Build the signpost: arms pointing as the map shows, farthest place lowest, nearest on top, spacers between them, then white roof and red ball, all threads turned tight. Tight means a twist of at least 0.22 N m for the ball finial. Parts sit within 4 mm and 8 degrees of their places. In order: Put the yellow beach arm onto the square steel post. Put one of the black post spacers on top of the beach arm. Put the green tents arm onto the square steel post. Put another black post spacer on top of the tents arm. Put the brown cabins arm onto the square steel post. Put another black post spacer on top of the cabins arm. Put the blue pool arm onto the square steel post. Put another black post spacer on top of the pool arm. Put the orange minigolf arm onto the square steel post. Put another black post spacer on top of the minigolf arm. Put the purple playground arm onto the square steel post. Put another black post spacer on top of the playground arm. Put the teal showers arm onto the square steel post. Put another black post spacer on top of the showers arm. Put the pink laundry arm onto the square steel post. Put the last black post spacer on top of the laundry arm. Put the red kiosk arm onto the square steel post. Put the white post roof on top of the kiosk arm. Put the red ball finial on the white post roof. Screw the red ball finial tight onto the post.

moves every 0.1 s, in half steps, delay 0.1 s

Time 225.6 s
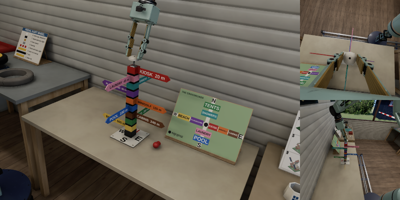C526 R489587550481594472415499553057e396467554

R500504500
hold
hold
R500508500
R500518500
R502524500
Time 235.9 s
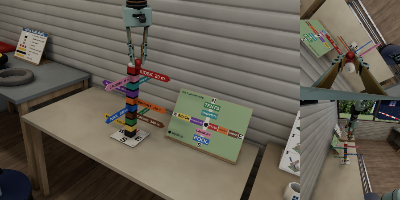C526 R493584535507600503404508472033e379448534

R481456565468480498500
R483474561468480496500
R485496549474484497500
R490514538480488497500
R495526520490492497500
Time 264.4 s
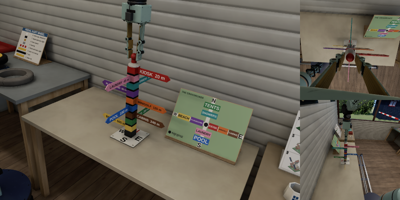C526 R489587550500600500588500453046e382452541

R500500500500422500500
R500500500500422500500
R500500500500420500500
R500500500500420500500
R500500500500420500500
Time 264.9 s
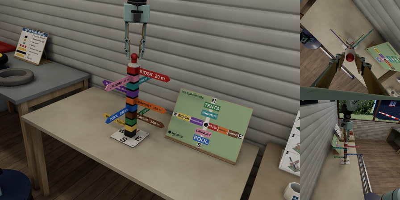C526 R489587550500600500596500527046e382452541

R500500500500422500500
R500500500500422500500
R500500500500420500500
R500500500498420500500
R500500500498420500500
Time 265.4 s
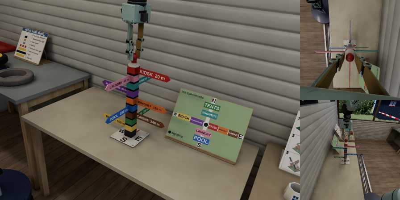C526 R489587550500600500558500582046e382452541

R500500500500422500500
R500500500500422500500
R500500500500420500500
R500500502500420500500
R500500500500422500500
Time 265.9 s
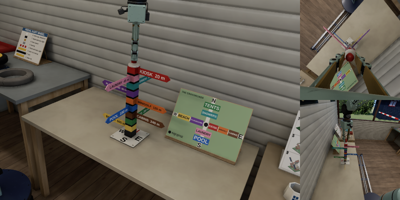C526 R489587550500600500478500598046e382452541

R500500500500422500500
R500500500500420500500
R500500500500420500500
R500500500500420500500
R500500500500422500500
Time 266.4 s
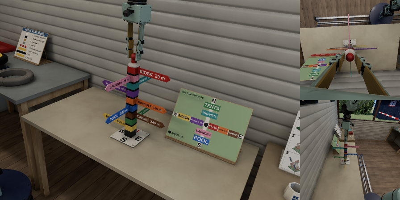C526 R489587550500600500417500556046e382452541

R500500500500420500500
R500500500500420500500
R500500500500422500500
R500500500500422500500
R500500500500420500500
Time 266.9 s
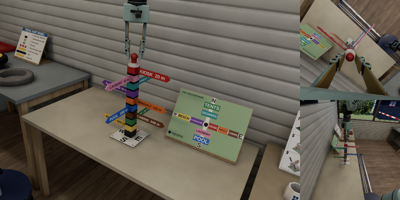C526 R489587550500600500401500484046e383452541

R500500500500420500500
R500500500500428500500
R500500500500442500500
R500500500500462500500
R500500500500484498500
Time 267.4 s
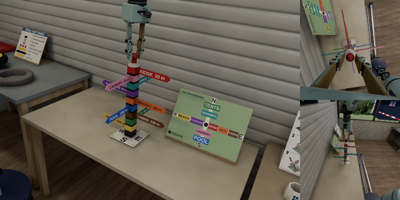C526 R489587550500600500427500431046e383452541

hold
hold
R502500500500500500475
hold
hold
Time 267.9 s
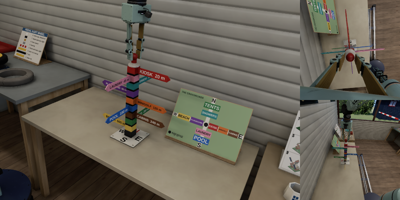C526 R489587550500600500428500430034e382452541

hold
hold
hold
R500500500500514500500
R500500500500538500500
R500500500500558500500
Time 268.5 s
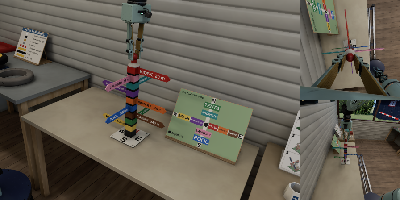C526 R489587550500600500423500436033e382452541

R500500500500572500500
R500500500500578500500
R500500500500580500500
R500500500500580500500
R500500500500578500500
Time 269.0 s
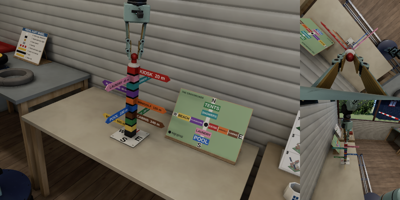C526 R489587550500600500400500494033e382452541

R500500500500580500500
R500500500500580500500
R500500500500578500500
R500500500500580500500
R500500500500580500500
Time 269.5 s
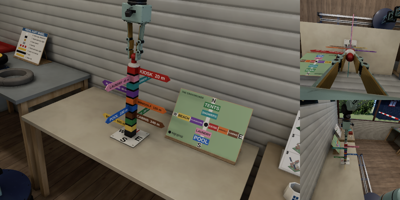C526 R489587550500600500428500569033e383452541

R500500500500580500500
R500500500500580500500
R500500500500578500500
R500500500500578500500
R500500500500580500500
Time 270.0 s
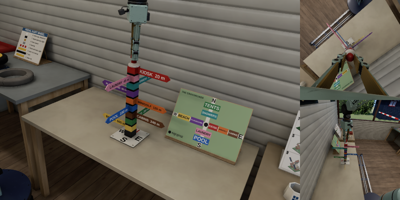C526 R489587550500600500495500600033e383452541

R500502500500580500500
R500502500500580500500
R500502500500580500500
R500502500500580500500
R500502500500578500500
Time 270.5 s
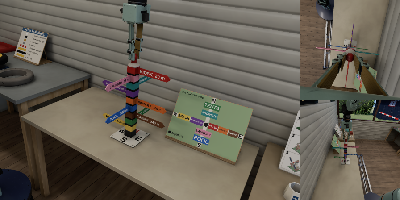C526 R489587550500600500566500576033e383452541

R500502500500578500500
R500502500500580500500
R500502500500580500500
R500502500500580500500
R500502500500580500500
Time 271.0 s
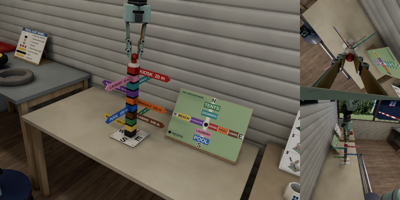C526 R489587550500600500599500510033e383452541

R500502500500578500500
R500502500500578500500
R500502500500580500500
R500502500500580500500
R500502500500580500500
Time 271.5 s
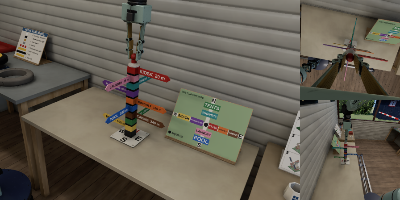C526 R489587550500600500579500439033e383452541

R500502500500578500500
R500502500500564500500
R500502500500548500500
R500502500500526500500
R500502500500510500500
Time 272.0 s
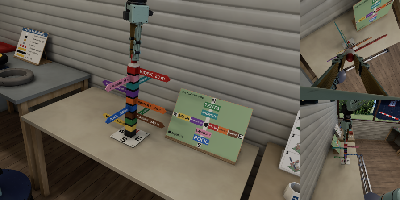C526 R489587550500600500532500405033e382452541

hold
hold
R500502500500498500512
hold
hold
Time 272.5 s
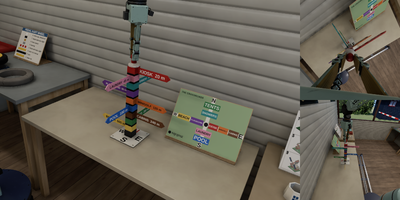C526 R489587550500600500530500405037e382452541

hold
R502498500500494500500
R502498500500472500500
R500500500500448500500
R498500500500432500500
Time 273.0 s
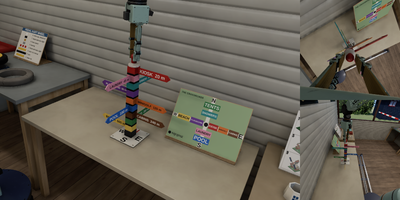C526 R489588550500600500549500413046e383452541

R500500500500424500500
R500500500500420500500
R500500500500422500500
R500500500500422500500
R500500500500422500500
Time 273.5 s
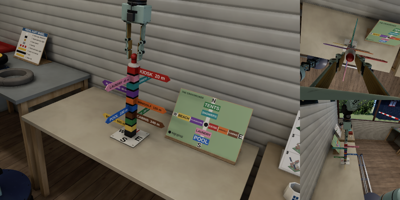C526 R489587550500600500595500468046e383452541

R500502500500422500500
R500500500500420500500
R500500500500420500500
R500500500500420500500
R500500500500420500500
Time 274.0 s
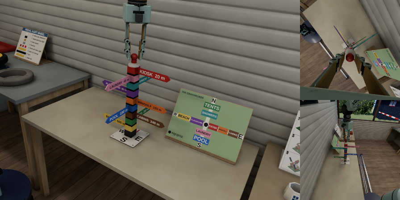C526 R489588550500600500591500542046e383452541

R500500500500418500500
R500500500500418500500
R500500500500418500500
R500500500500418500500
R500500500500418500500
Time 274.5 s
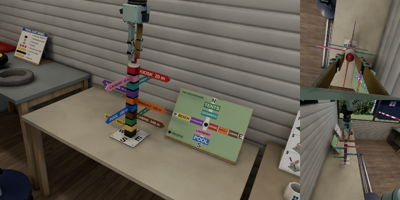C526 R489588550500600500534500594046e383452541

R500500500500418500500
R500500500500418500500
R500500500500418500500
R500500500500420500500
R500500500500422500500
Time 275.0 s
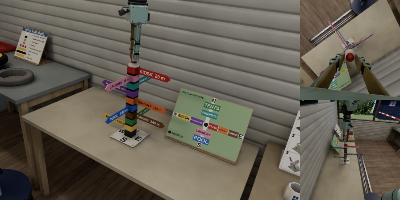C526 R489588550500600500458500591046e383452541

R500500500500422500500
R500500500500422500500
R500500500500422500500
R500500500500422500500
R500500500500422500500
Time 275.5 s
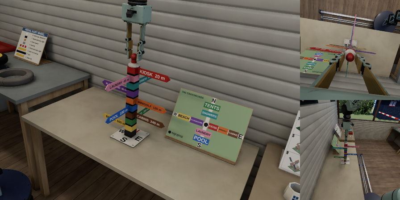C526 R489588550500600500408500539046e383452541

R500500500500422498500
R500500500500420498500
R500498500500420500500
R500500500500422500500
R500502500500422500500
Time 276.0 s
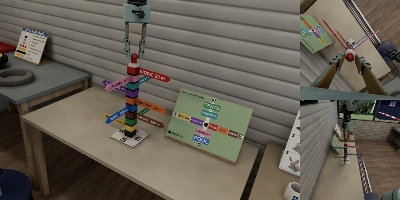C526 R489588550500600500406500465046e383452541

R500500500500422500500
R502500500500422500500
R500500500500422500500
R498500500500432500500
R500500500500446500500
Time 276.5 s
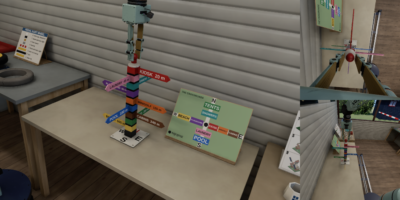C526 R489588550500600500452500412046e383452541

R500500500500468500500
hold
hold
R500500500500502500475
R502500500500500500500
hold
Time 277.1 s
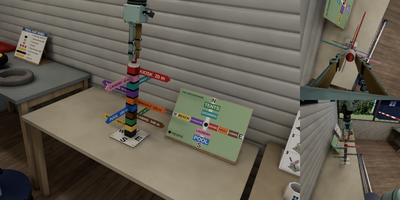C526 R489588550500600500465500406046e383452541

R500500500
hold
hold
R500500500500504500500
R500500502500522500500
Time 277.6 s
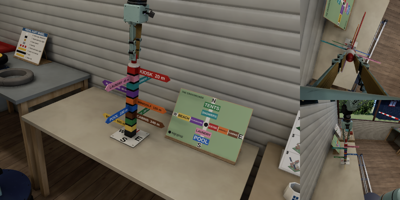C526 R489588550500600500465500406033e383452541

R500500502500546500500
R500500502500564500500
R500500500500576500500
R500500502500580500500
R500500502500580500500
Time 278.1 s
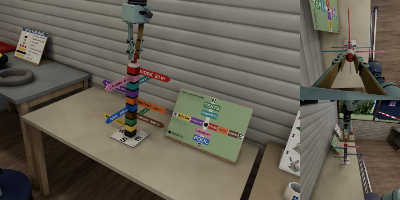C526 R489588550500600500423500437033e383452541

R500500502500580500500
R500500502500580500500
R500500502500580500500
R500500502500580500500
R500500502500578500500
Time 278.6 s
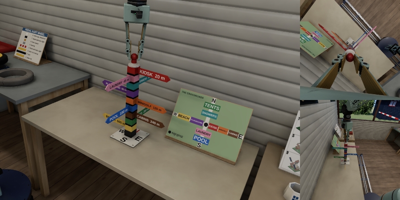C526 R489588550500600500400500508033e383452541

R500500502500580500500
R502500502500580500500
R502500502500580500500
R502500502500580500500
R502500502500580500500
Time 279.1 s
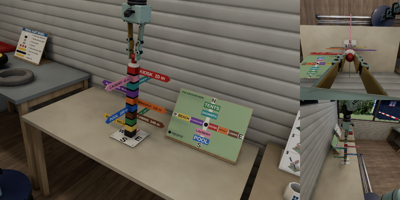C526 R489588550500600500433500574033e383452541

R502500502500578500500
R502500502500578500500
R502502502500580500500
R502502500500580500500
R502502500500580500500
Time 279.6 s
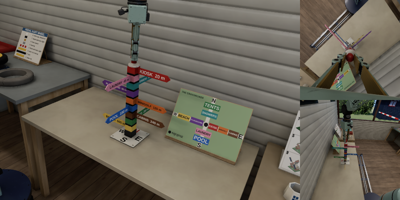C526 R489588550500600500502500600033e383452541

R502502500500580500500
R502502500500580500500
R502502500500580500500
R502502500500580500500
R502502500500580500500
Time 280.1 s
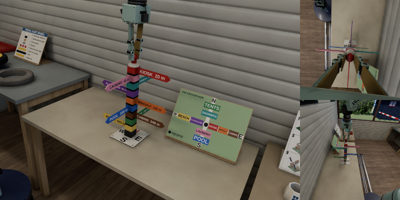C526 R489588550500600500570500571033e383452541

R502502500500580500500
R502502500500580500500
R500502500500580500500
R500502500500580500500
R500502500500580500500
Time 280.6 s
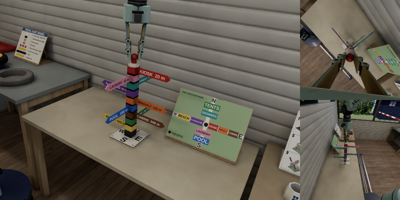C526 R489588550500600500600500503033e383452541

R500502500500578500500
R500502500500580500500
R500502500500574500500
R500502500500562500500
R500500500500544500500
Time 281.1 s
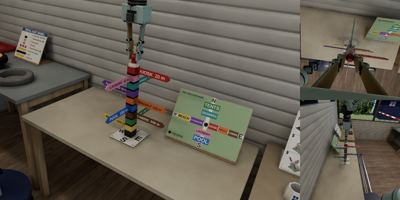C526 R489588550500600500578500438034e383452541

R500500500500522500500
hold
hold
R500500500500504500526
hold
hold
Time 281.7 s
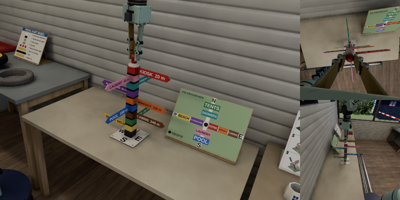C526 R489588550500600500569500428036e383452541

R500500500500502500500
hold
hold
R500494500500500500520
R498484500
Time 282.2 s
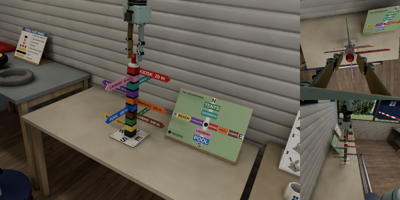C526 R489588550500600500569500427068e383452541

R496468496
R495446490
R489432479
R478428463
R469436448
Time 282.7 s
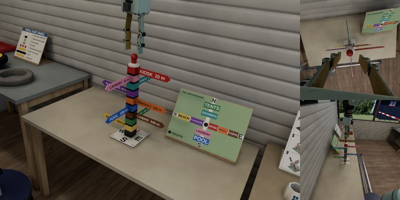C526 R486573546501600500569500427080e376446538

R461452438
R461472438
R469486444
R476494457
R485498473
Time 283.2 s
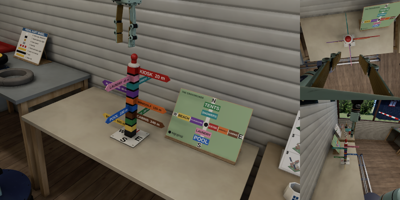C526 R477565531501600501569500427080e366439531

R491500486
R496502494
hold
hold
hold
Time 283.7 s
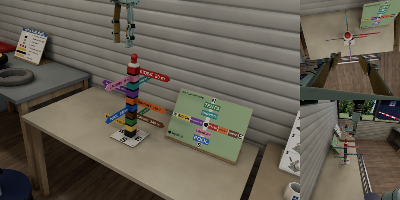C526 R476565529500600500569500427080e365439530

hold
hold
hold
hold
hold
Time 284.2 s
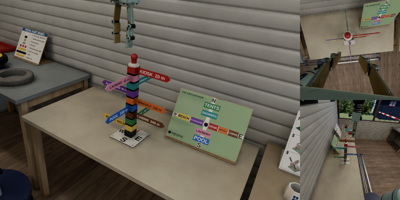C526 R476565529500600500569500427080e366439530

hold
hold
hold
hold
hold
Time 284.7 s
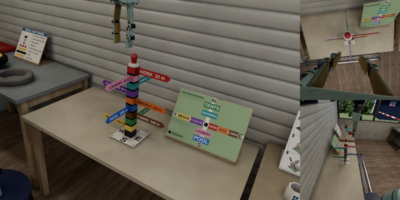C526 R476565529500600500569500427080e366439530

done
